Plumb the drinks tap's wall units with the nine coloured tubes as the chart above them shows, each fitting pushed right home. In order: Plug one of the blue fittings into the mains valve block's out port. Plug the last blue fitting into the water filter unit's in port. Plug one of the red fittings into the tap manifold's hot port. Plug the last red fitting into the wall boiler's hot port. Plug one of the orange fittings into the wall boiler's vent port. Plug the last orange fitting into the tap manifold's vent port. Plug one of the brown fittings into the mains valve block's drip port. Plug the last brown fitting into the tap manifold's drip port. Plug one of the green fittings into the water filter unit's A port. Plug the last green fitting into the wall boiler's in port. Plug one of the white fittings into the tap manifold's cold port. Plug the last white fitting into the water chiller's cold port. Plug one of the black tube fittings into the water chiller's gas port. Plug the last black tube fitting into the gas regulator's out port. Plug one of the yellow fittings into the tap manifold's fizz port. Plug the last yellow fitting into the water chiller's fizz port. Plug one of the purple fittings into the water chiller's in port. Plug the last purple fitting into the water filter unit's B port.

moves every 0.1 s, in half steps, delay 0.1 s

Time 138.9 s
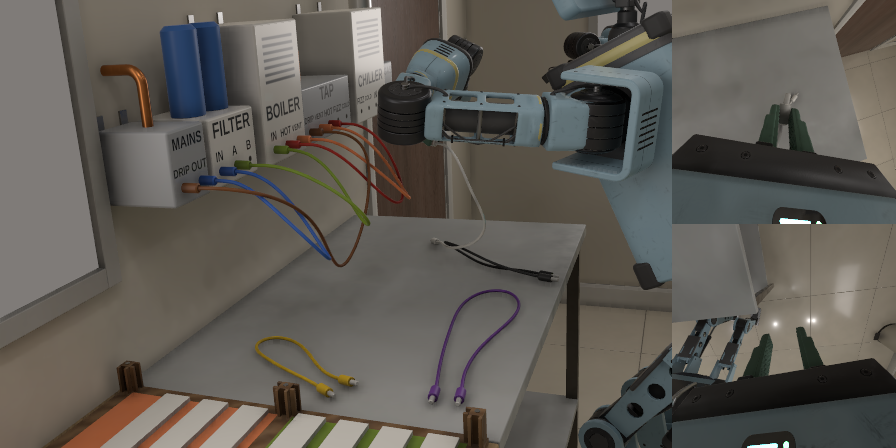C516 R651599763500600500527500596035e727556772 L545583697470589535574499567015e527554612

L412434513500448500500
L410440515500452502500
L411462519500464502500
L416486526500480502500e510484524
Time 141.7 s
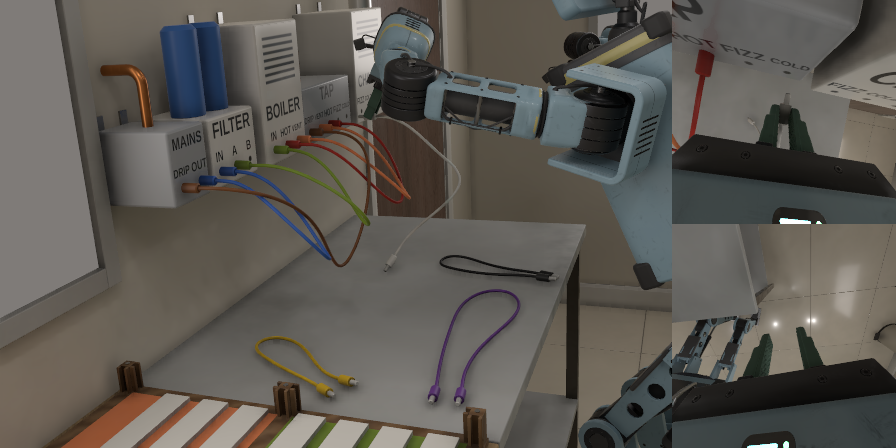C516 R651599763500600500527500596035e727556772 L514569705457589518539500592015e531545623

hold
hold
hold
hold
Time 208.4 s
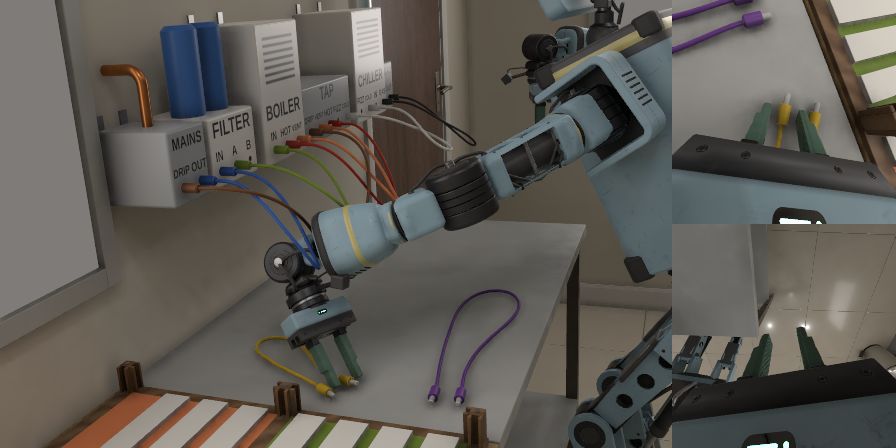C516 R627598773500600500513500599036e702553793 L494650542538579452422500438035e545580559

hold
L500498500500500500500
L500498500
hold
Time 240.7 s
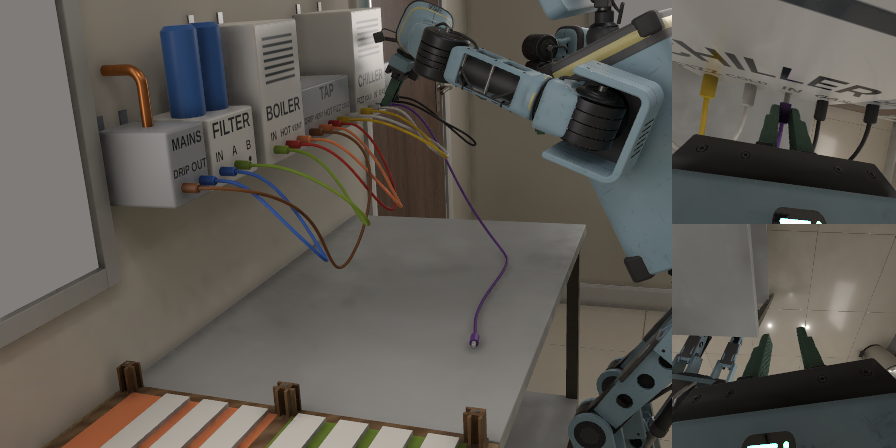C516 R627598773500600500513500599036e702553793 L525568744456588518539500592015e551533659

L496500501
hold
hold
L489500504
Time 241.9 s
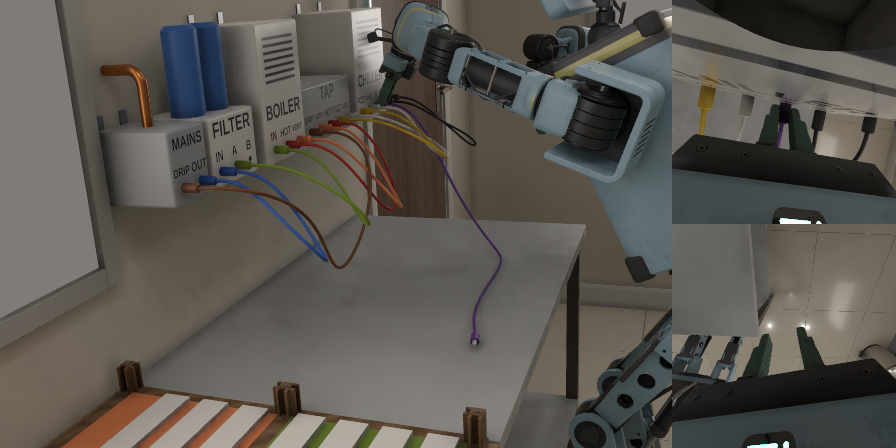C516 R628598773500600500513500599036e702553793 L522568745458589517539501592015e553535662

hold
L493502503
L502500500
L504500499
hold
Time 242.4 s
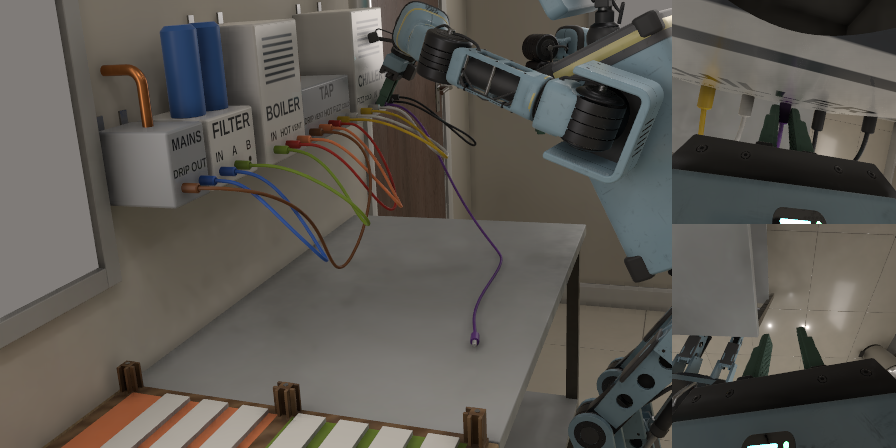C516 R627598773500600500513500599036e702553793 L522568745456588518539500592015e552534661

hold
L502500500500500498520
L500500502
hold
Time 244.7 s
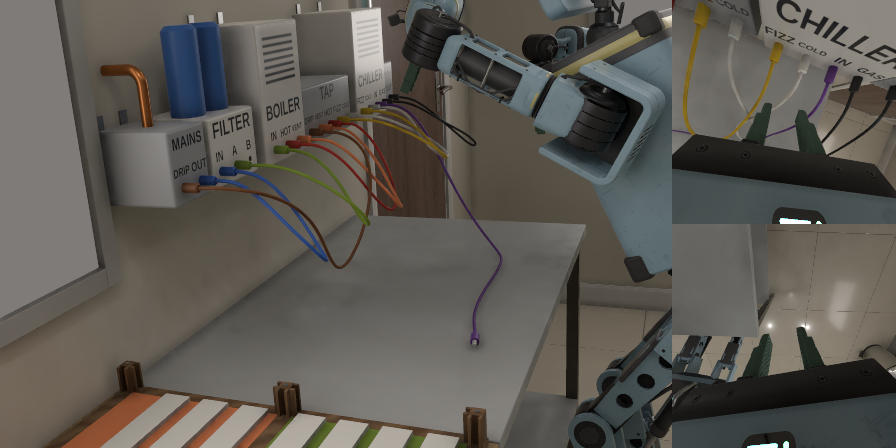C516 R627598773500600500513500599036e702553793 L537559716463593509522499597035e541525636

L504512442497484491500
L503506472
hold
hold
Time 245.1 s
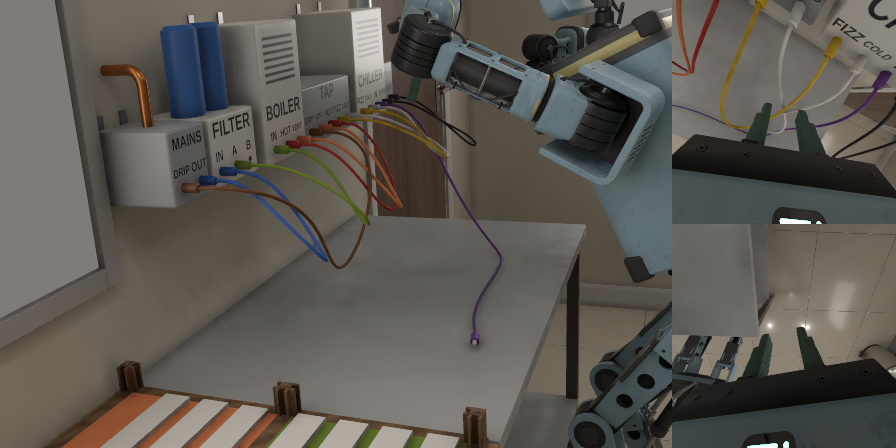C516 R627598773500600500513500599036e702553793 L538561705467594505513500599035e538526630

hold
B496499500
B484497500
L502500498 B469494500
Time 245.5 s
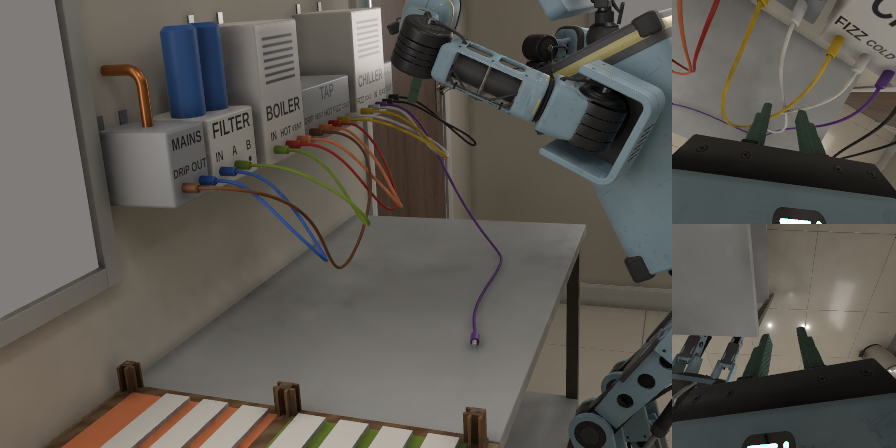C516 R628599773500600499513500599036e702553793 L539561704468595504513500599035e539526630

L511496496500500500500 B461493500
L511494496 B464494500
B478496500
hold
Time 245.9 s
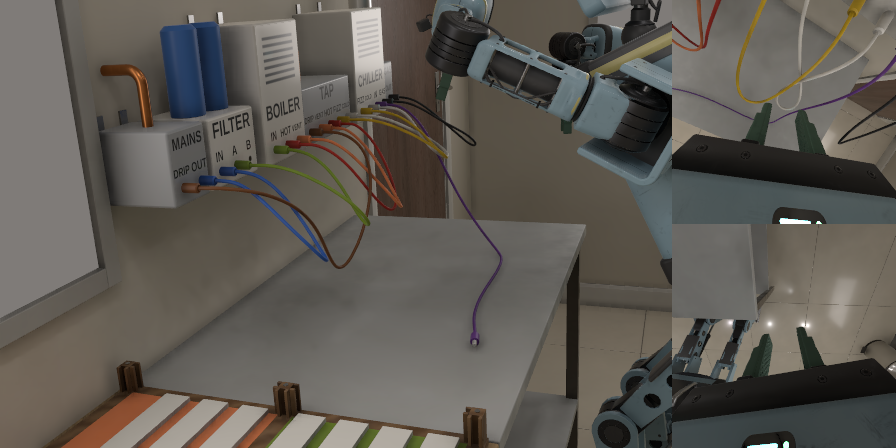C516 R644598766499600500513500599036e716553787 L555560697467594504513500599035e552526624

hold
hold
hold
hold
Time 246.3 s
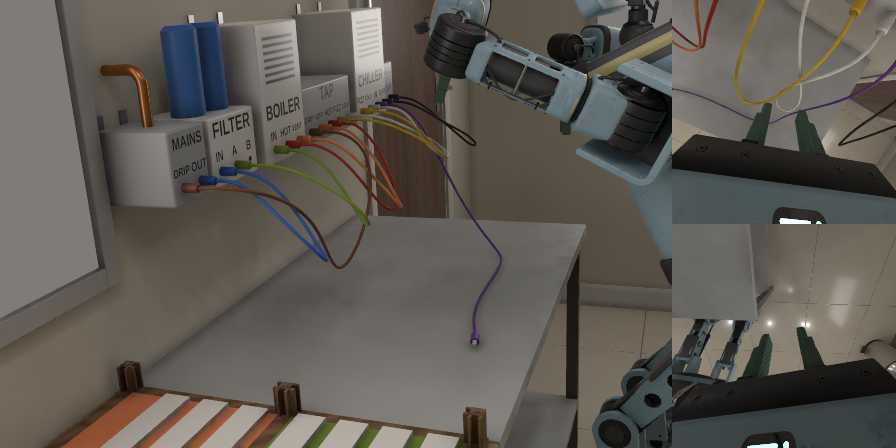C516 R642599767500600500513500599036e717553786 L553562698468595504513500599035e554526623

hold
hold
L498510486500494500500e499492482
L500522464500486500500e498486467
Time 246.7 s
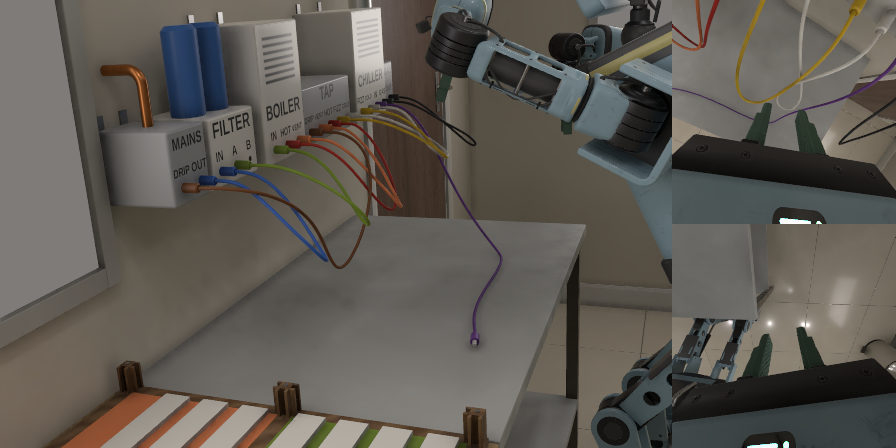C516 R643599767500600500513500599036e717553786 L554562698468595504512500599035e554526623

L501538437500476500500e489498447
L499556413500466500500e481514436
L498566398500460500500e479524425
L498568394500460502500e481526422
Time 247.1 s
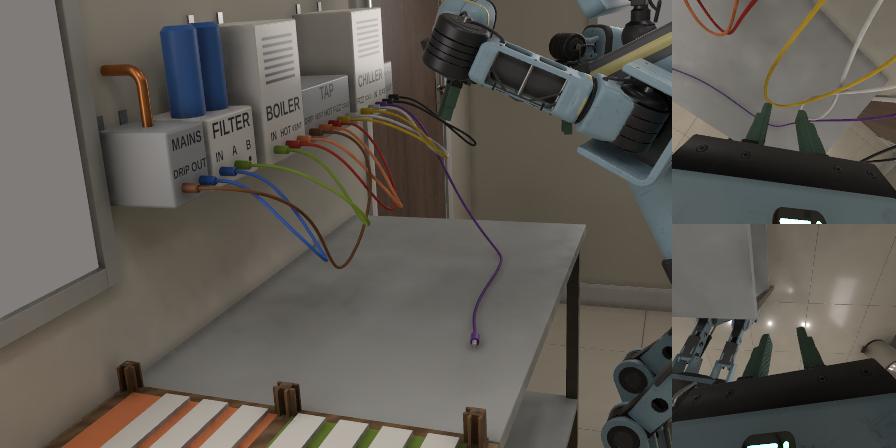C516 R643598767500600500513500599036e717553786 L554573679467594496487500599035e550527608

L499568392500460502500e485532422
L501568392500458502500e490534421
L499572392498458502500e494536420
L499570392497460504500e500536421
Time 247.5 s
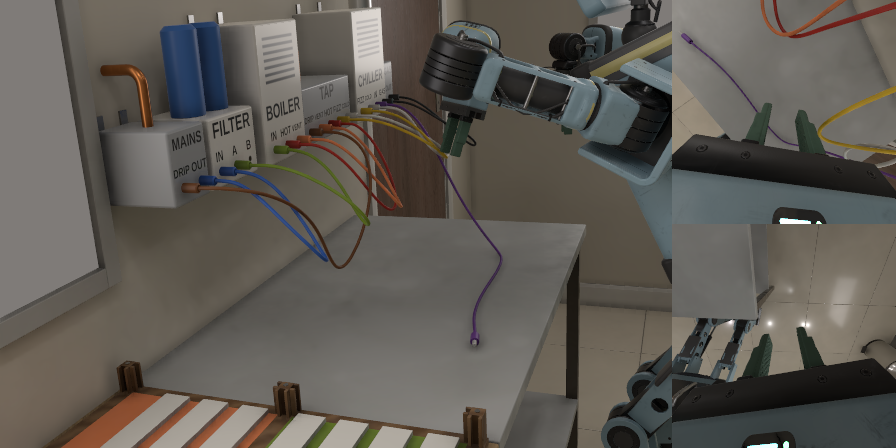C516 R643598767500600499513500599036e717553786 L553589655468594486457499590035e548535590

L499568392495460503500
L499568392495462503500
L497570392495462505500
L497570392495462505500
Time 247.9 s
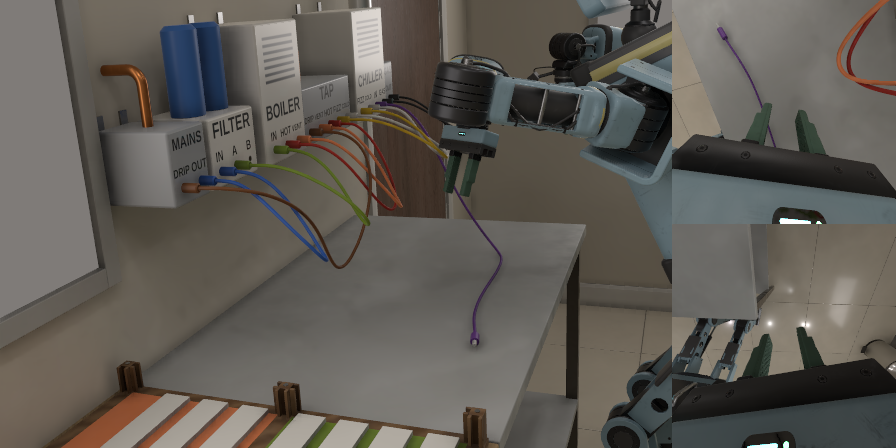C516 R643598767500600500513500599036e717553786 L553602634471593476435500576035e548542577

L499570392493462505500
L499570392493462505500e537544419
L497570392491462505500
L497568392491464506500
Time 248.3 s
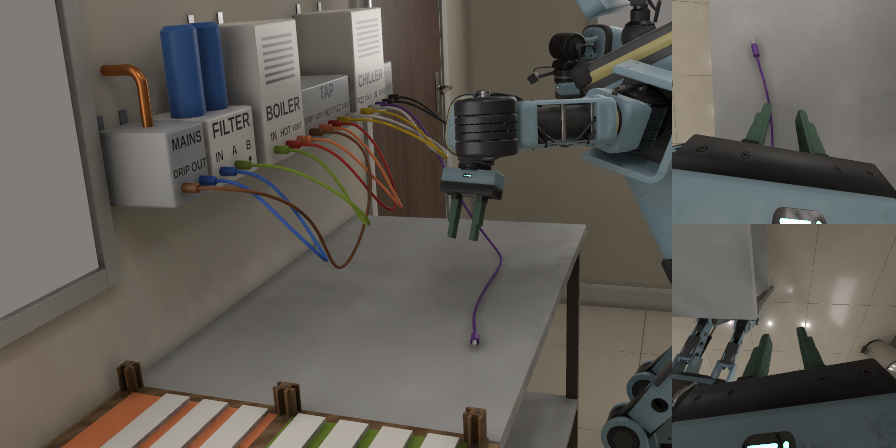C516 R643598767500600500513500599036e717553786 L553618610477590464416500554035e555554558

L499570392489464506500
L498568394489466504500
L497562404489470504500
L496554418489474504500
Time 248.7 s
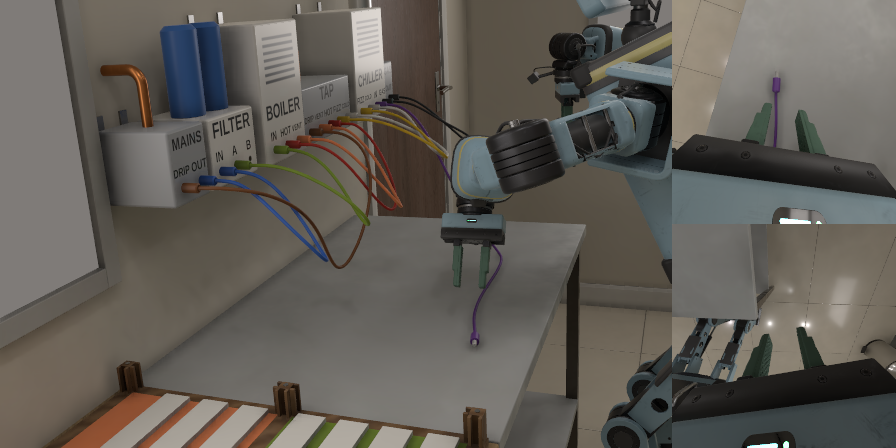C516 R643598767500600500513500599036e717553786 L552635585486585450404500527035e569564540

L498538443491482503500
L500522465496490501500
L498508486498494500500
L501502496
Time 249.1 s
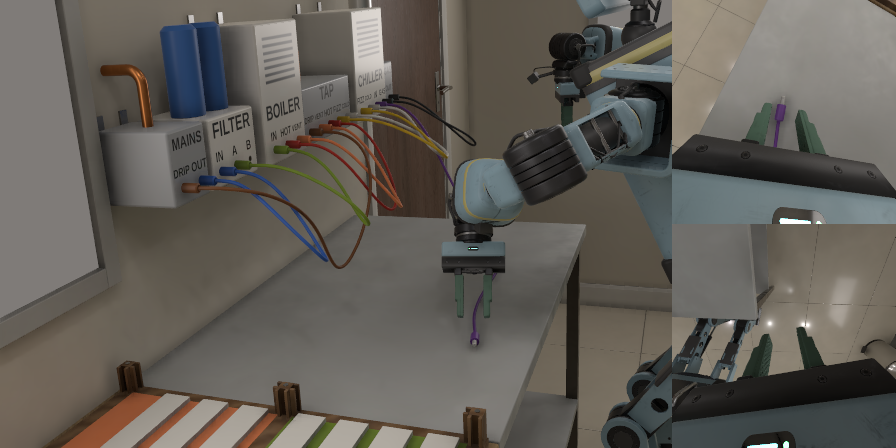C516 R643598767500600500513500599036e717553786 L552641576490583445402500518035e572565537

hold
L500500500
L500502500
L500510498506502499500
L501520496513502498500
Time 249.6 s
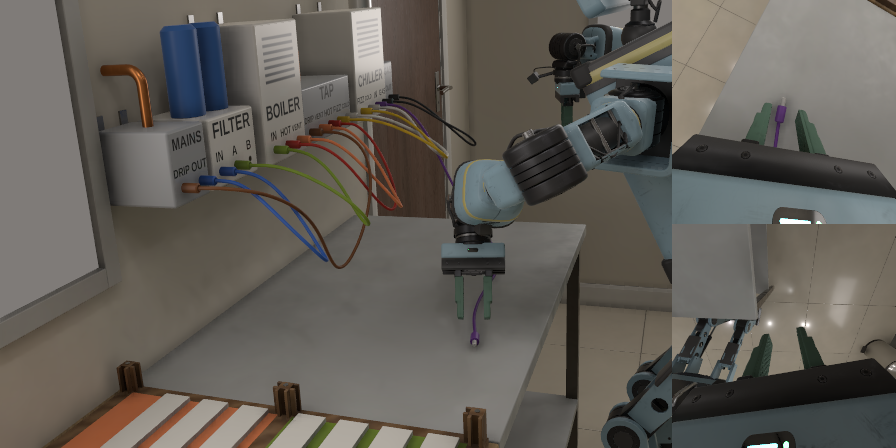C516 R643598767500600500513500599036e717553786 L552641576491583446402500517035e572565537

L501530496514502498500
L500536498514502498500
L500530500
L502522502
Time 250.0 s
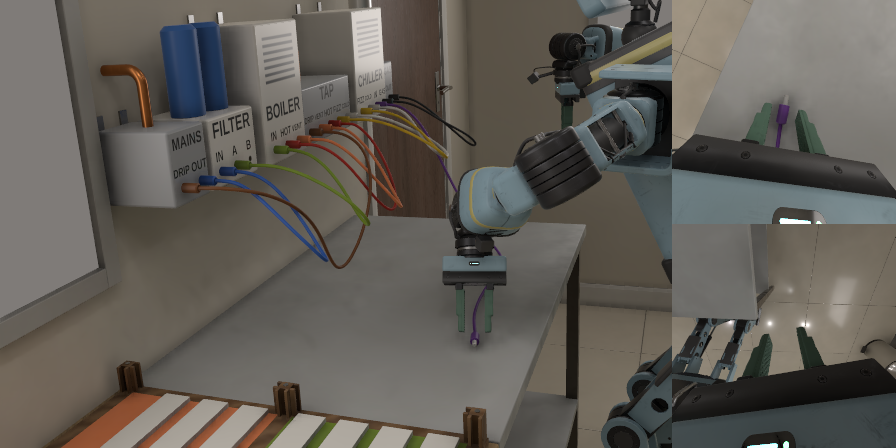C516 R643598767500600500513500599036e717553786 L552648575491589454402500519035e576566534

L502516502502500500500
L500510500
L500504500
hold
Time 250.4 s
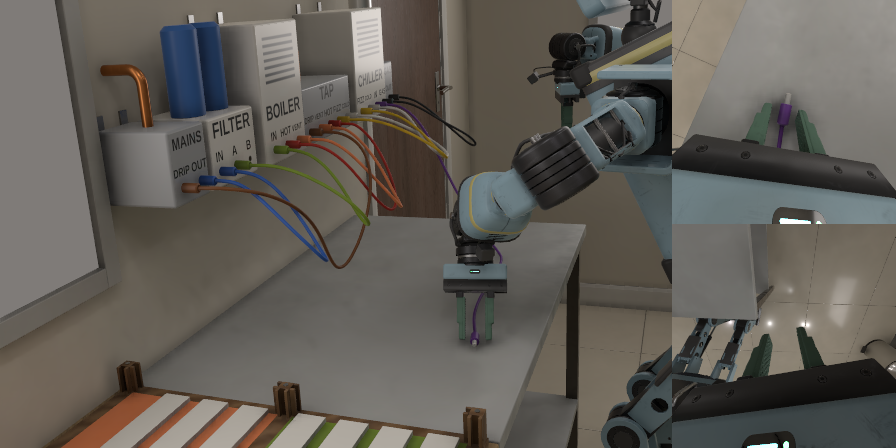C516 R643598767500600500513500599036e717553786 L552651575491589455402500519035e575566535

hold
L500500500500500500465
hold
hold
hold
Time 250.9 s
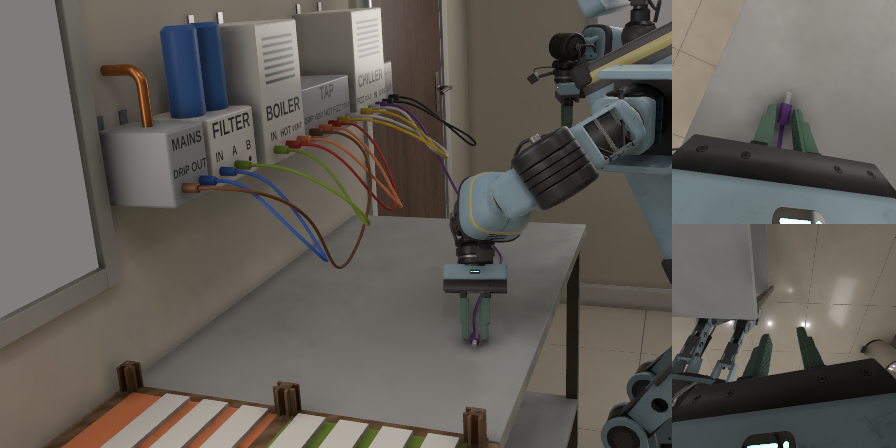C516 R643598767500600500513500599036e717553786 L552651575491589455402500519015e575566535

hold
hold
L496482499
L492458499500502500500
L483424495500508498500
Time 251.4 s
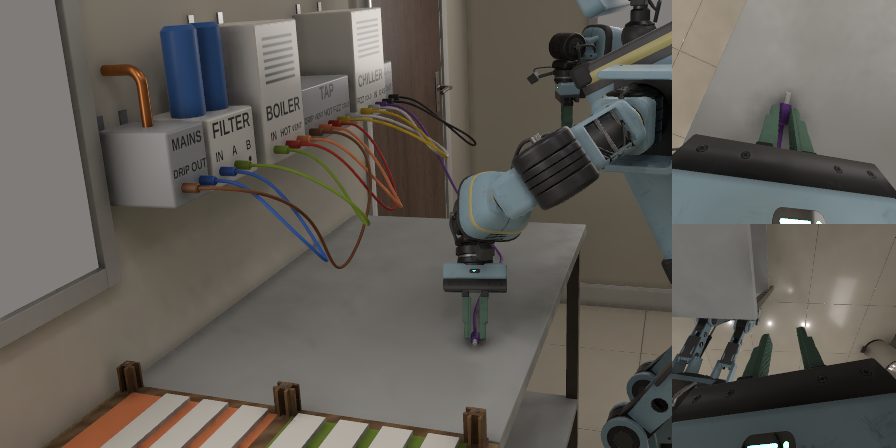C516 R643598767500600500513500599036e717553786 L551648575491589455402500519014e577566533

L471396493502516498500
L457384492504524499500
L446384493504532499500
L442386494505540497500
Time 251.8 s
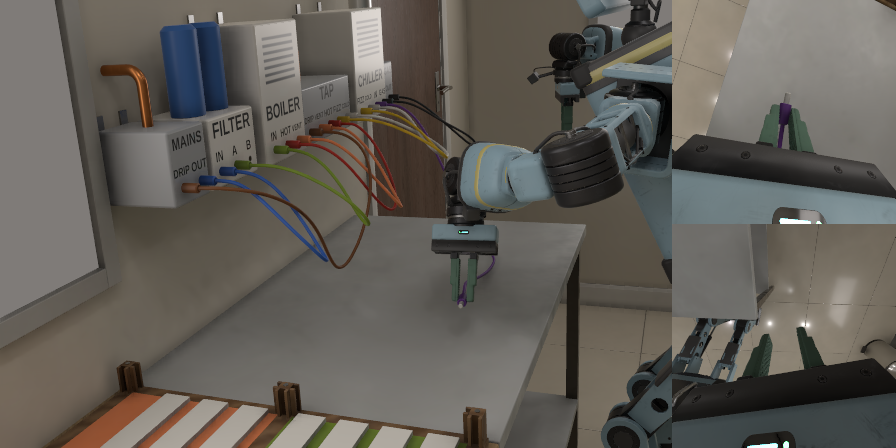C516 R643598767500600500513500599036e717553786 L545629574487590459405500530014e584565529

L441386500505546495500
L444390506507550495500
L445394511507554493500
L447398515505558493500
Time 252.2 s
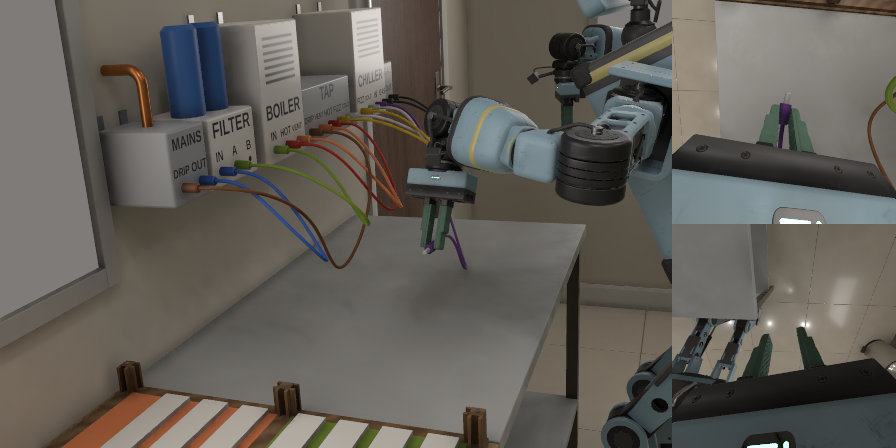C516 R643598767500600500513500599036e717553786 L531601575476593472423500564014e586564528

L444402519505562495500
L438412519503564496500
L429422522500564498500
L421436525500564502500
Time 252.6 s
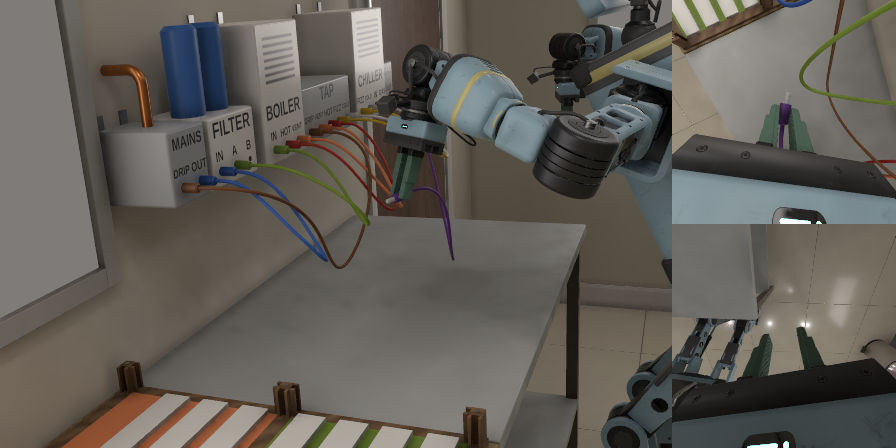C516 R643598767500600500513500599036e717553786 L520583578471595486456500590014e580561531

L414446527499566506500
L407456530499566508500
L402464536498562512500e460472542
L397476545501556516500e462476540
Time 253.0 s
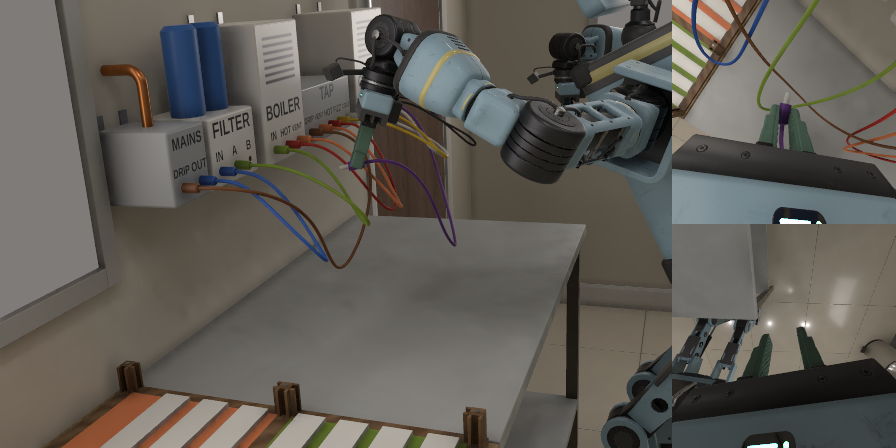C516 R643598767500600500513500599036e717553786 L499569585465594504510499600014e568554541

L393488552505548519500e459480546
L398508549503530515500e458482552
L408516541501512508500
L434514527499504504500
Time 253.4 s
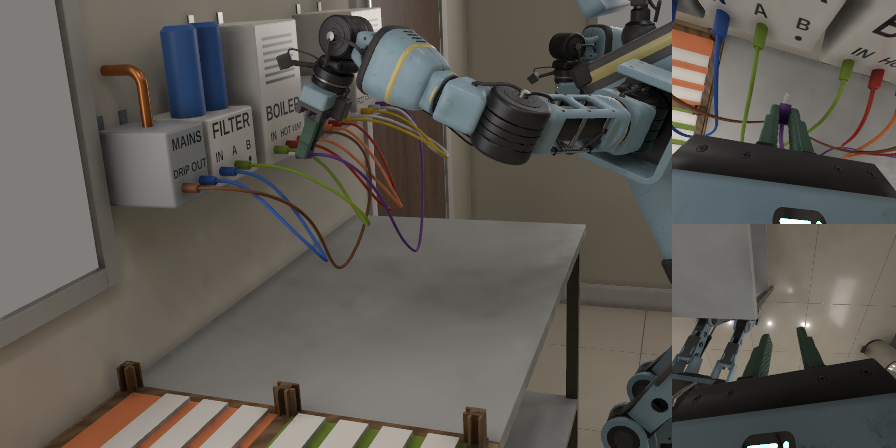C516 R643599767500600500513500599036e717553786 L477568595459589518538499592014e558550553

L460510517
L483506507
hold
hold
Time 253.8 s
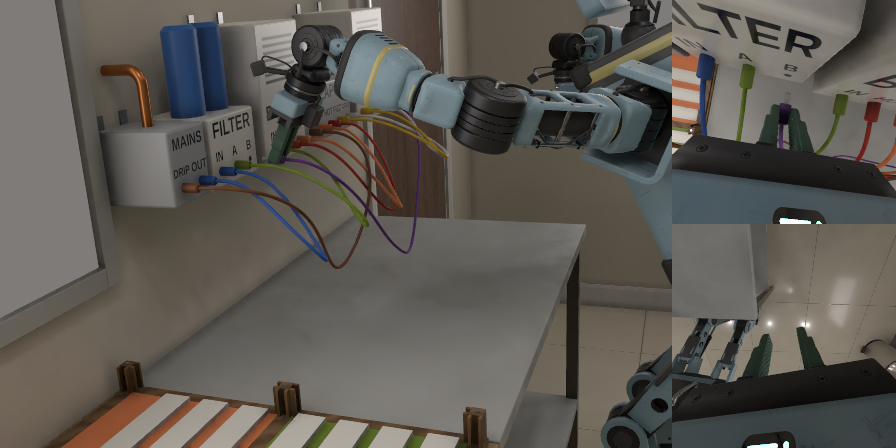C516 R643598767500600500513500599036e717553786 L469569599458589518539500592014e556549557

hold
hold
hold
hold
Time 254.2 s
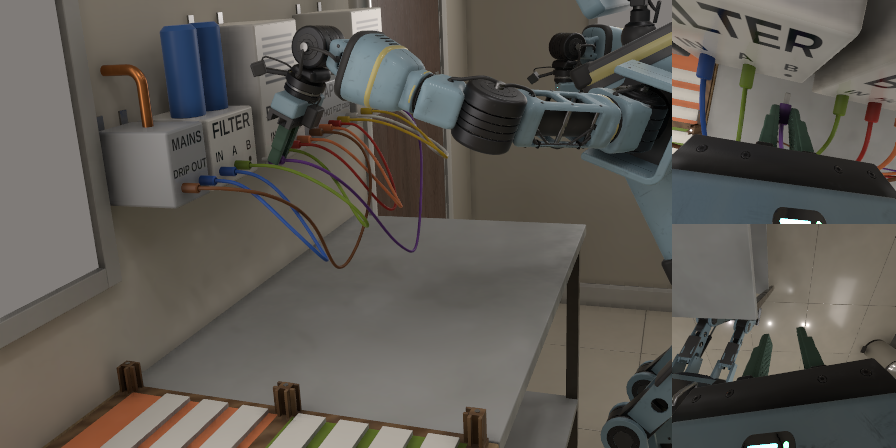C516 R643598767500600500513500599036e717553786 L469569599458589518539500592014e556549557

hold
hold
hold
hold
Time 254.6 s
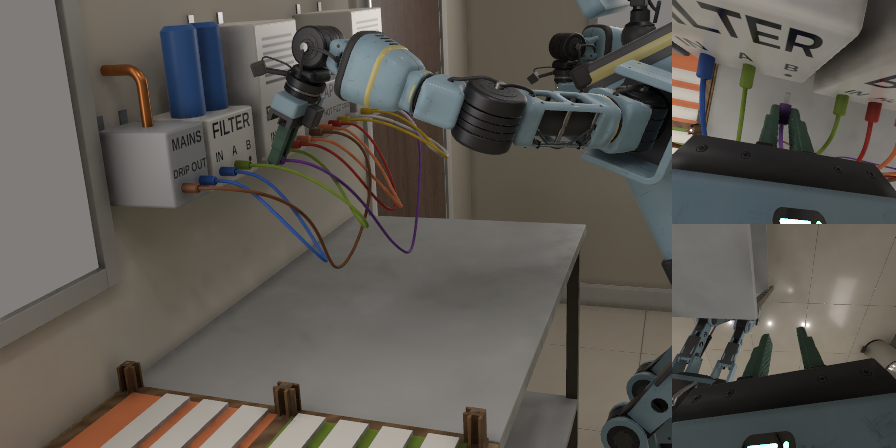C516 R643598767500600500513500599036e717553786 L469569599458589518539500592014e556549557

hold
hold
hold
hold
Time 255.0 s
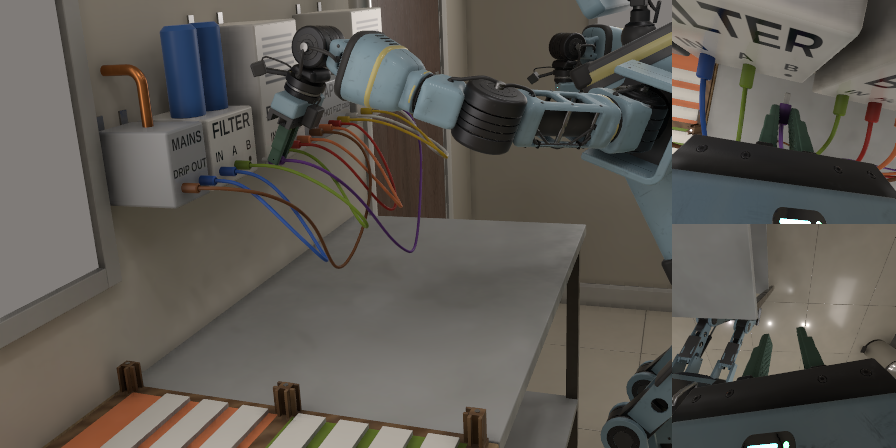C516 R643598767500600500513500599036e717553786 L469569599458589518539500592014e556549557

hold
hold
hold
hold
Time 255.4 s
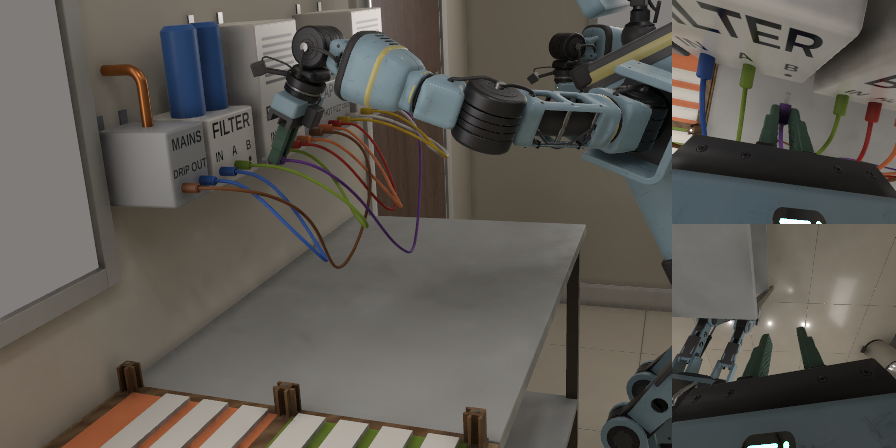C516 R643598767500600500513500599036e717553786 L469569599458589518539500592014e556549557

hold
hold
hold
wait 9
L486498500
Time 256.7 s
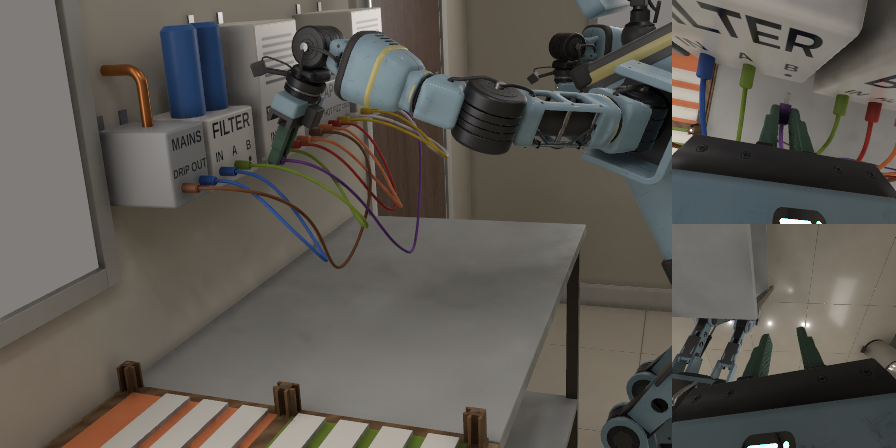C516 R643598767500600500513500599036e717553786 L469569599458589518539500592014e556549557

L476494500498500498500
L475496504
L479498506
L483500507
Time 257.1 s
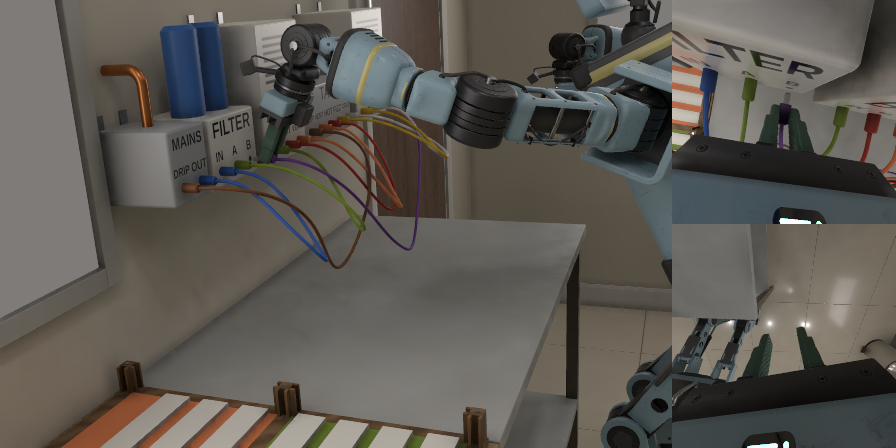C516 R643598767500600500513500599036e717553786 L464569599459590517539500592014e553548562

L487500506
hold
L496500501
hold
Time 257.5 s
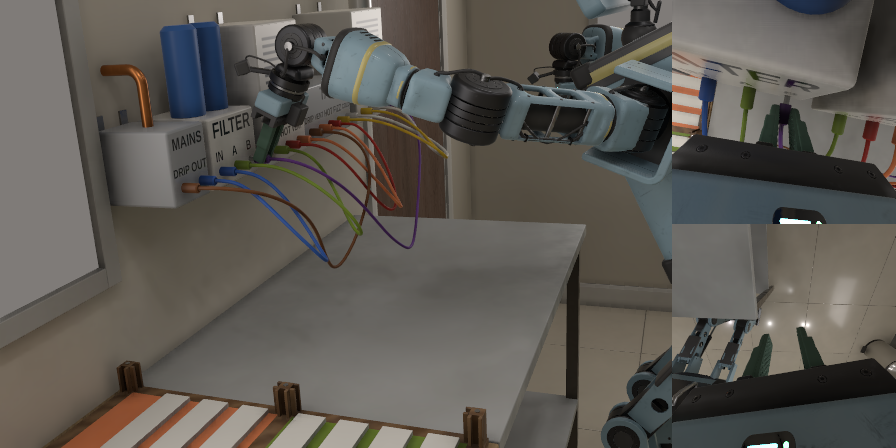C516 R643598767500600500513500599036e717553786 L462568600459590517539500592014e552547566

hold
L491500505
L483500507
L478500508
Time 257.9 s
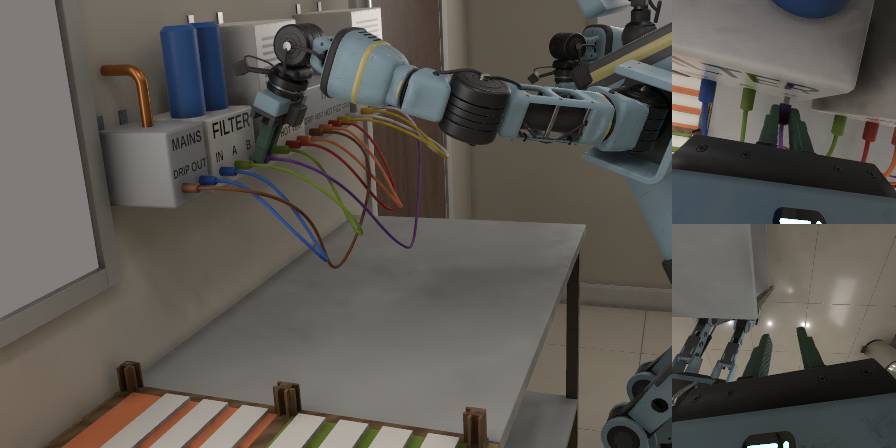C516 R643598767500600500513500599036e717553786 L461568601460590517539500592014e551546568

L480502509
L478502510
L476502510501500504500
L480502509
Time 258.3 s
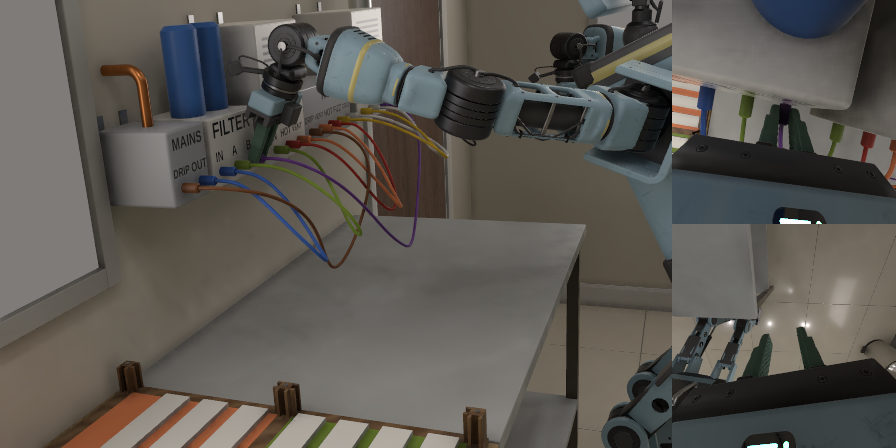C516 R643598767500600500513500599036e717553786 L460568601461590517539500592014e549546571

hold
hold
hold
L491500503
L500500498
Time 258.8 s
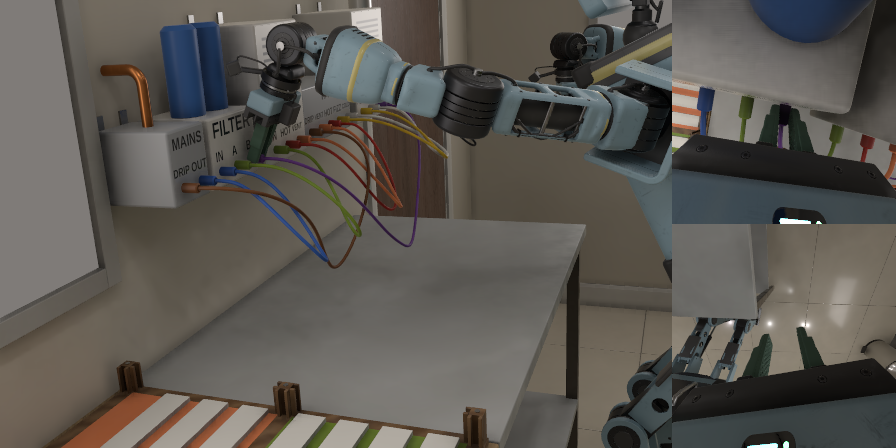C516 R644598767500600500513500599036e717553786 L459568601461590517539500592014e550546571

L502498498
hold
hold
L500498500500500500521
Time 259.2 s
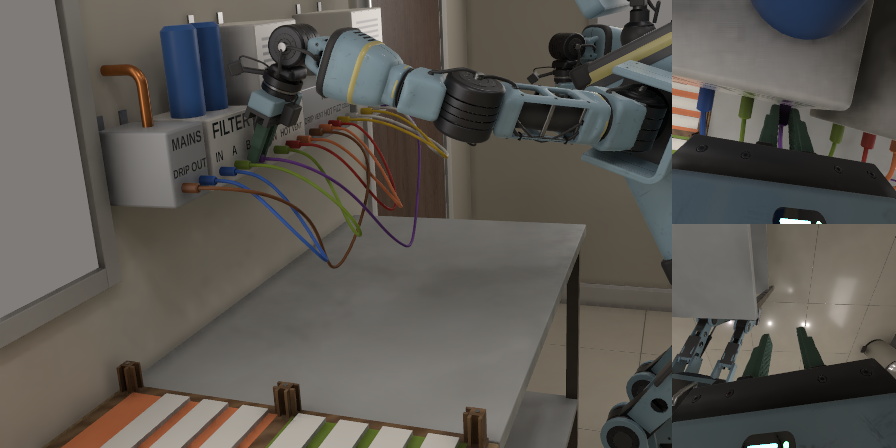C516 R643598767500600500513500599036e717553786 L460568601459590517539500592014e550546569

L500498500
hold
hold
hold
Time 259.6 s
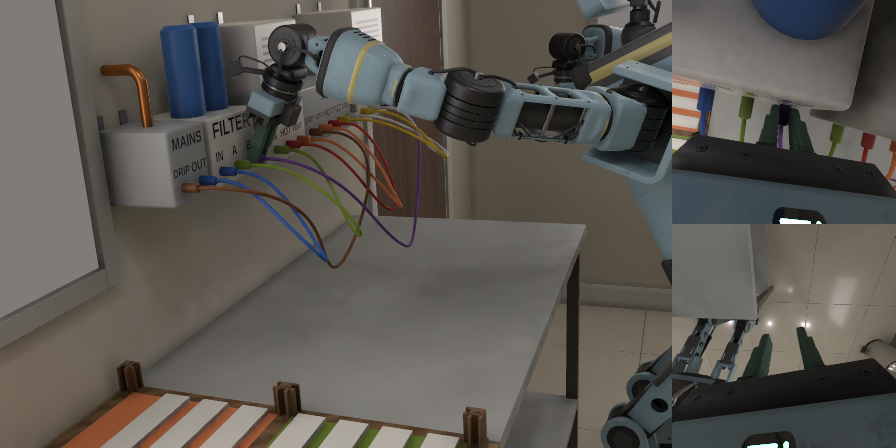C516 R643598767500600500513500599036e717553786 L460568601459590517539500592014e550546569

hold
hold
hold
L511490496
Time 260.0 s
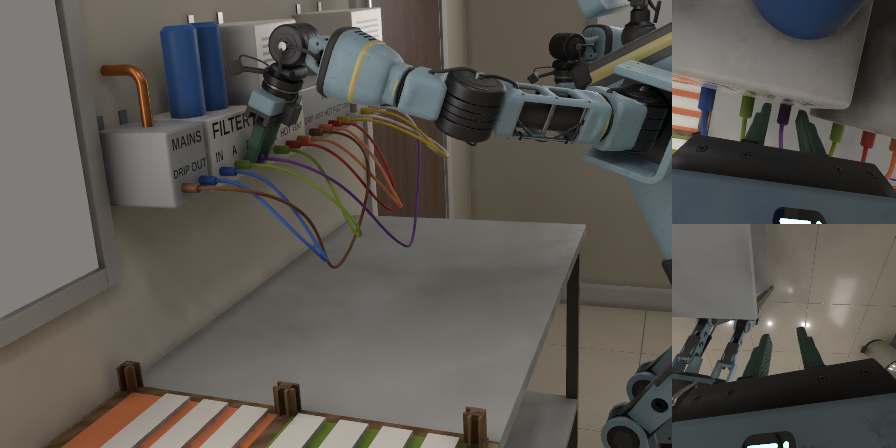C516 R643598767500600500513500599036e717553786 L460568601459590517539500592035e550546569

L530476489
L558462484500502498500
L582458484499506496500
L601482504497508491500e537508438
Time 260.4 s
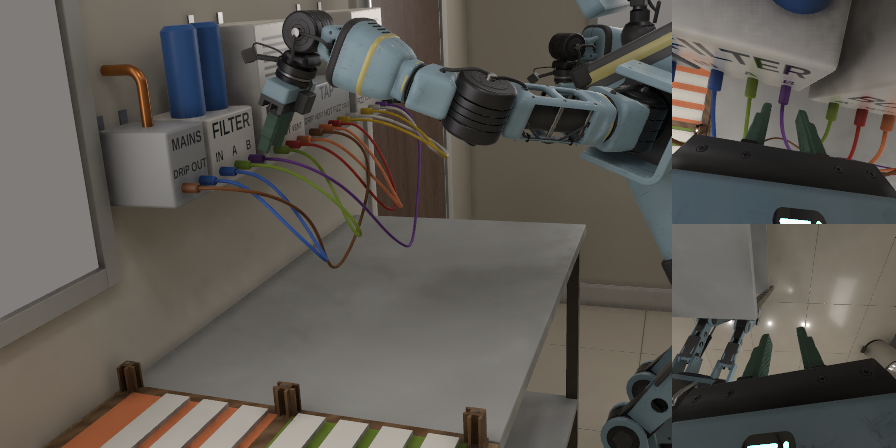C516 R643598767500600500513500599036e717553786 L471561598460590517541500591035e555546560

L613514528496510489500e534514443
L617530539494512487500
L617534541494512487500
L617532539494512487500
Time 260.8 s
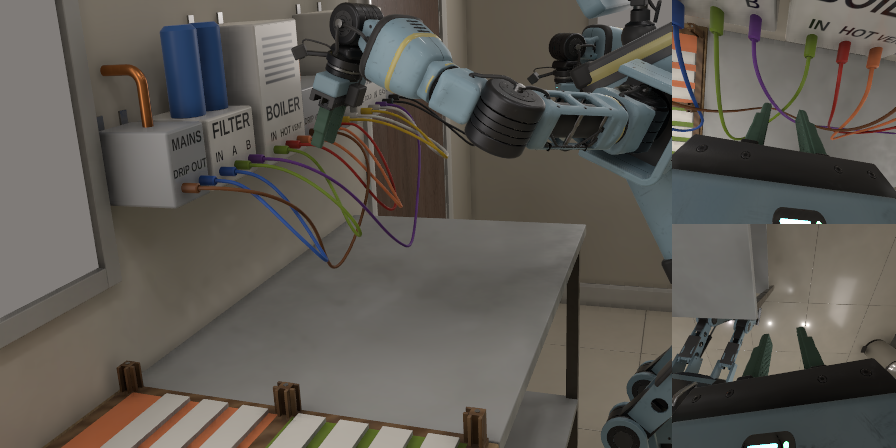C516 R643599767500600500513500599036e717553786 L496566605468593516548501588035e562550549

L619532537494512487500
L619530537494512487500
L619528537494512487500
L619528537492512486500
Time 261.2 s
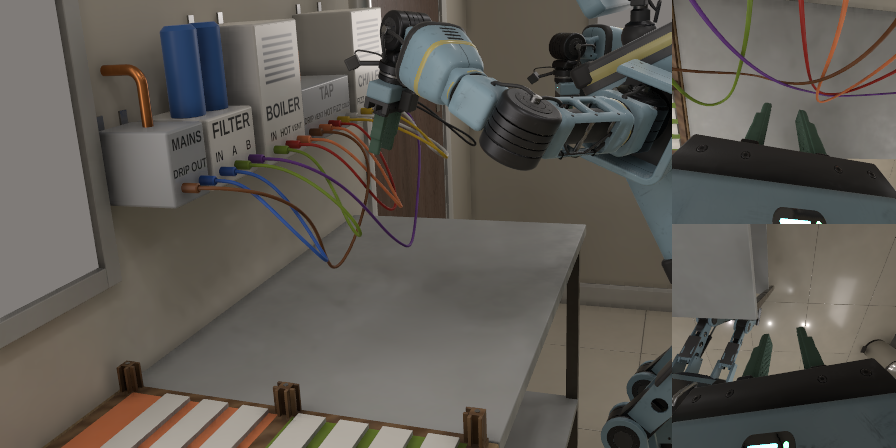C516 R643598767500600500513500599036e717553786 L519571612476596515554501584035e565553545

L618528535492512486500
L606524531494510487500e502492500
L591522526494508489500
L566516520497506491500
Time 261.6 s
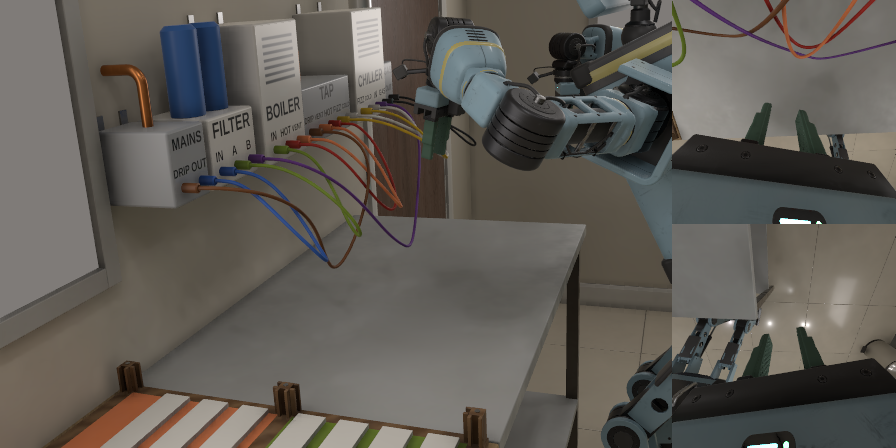C516 R643598767500600500513500599036e717553786 L545577619485598510561501579035e566552544

L540510513499504494500
L519504507
hold
hold
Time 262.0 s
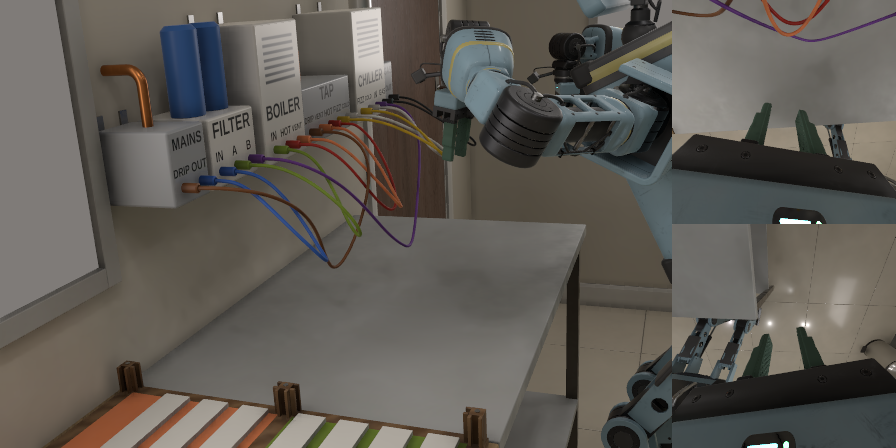C516 R643598767500600500513500599036e717553786 L551579621488599510562500578035e565552545

L500500500
hold
hold
hold
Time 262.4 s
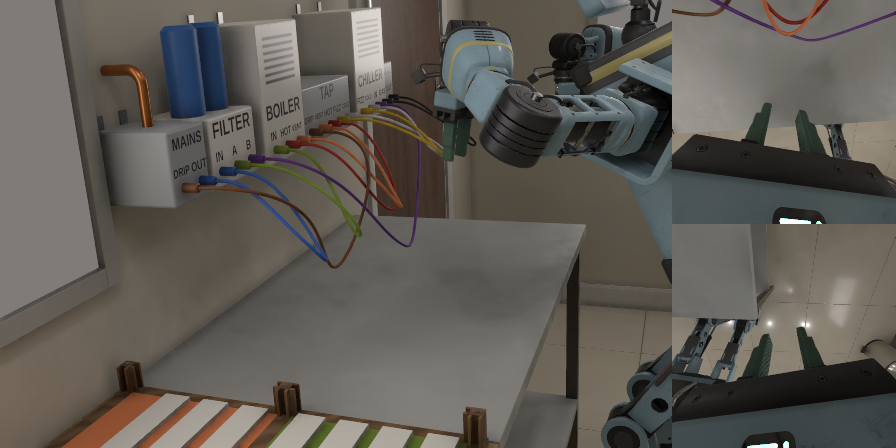C516 R643598767500600500513500599036e717553786 L551579621488599510563500578035e565552545

hold
hold
hold
hold
